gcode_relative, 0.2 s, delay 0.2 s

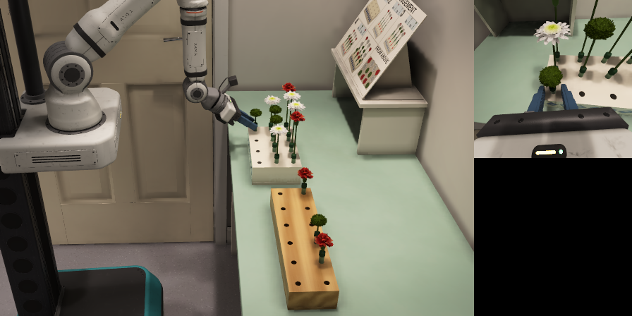R 577 129 891, 79 8 -61, 10 -99 0, 32. Base. Camera 346 -1439 1750, 10 84 -53, 99 -11 2

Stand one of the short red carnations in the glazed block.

G91 G1 X-16.2 Y-32.9 Z10.9 A0.0 B0.0 C-1.5 S31.8
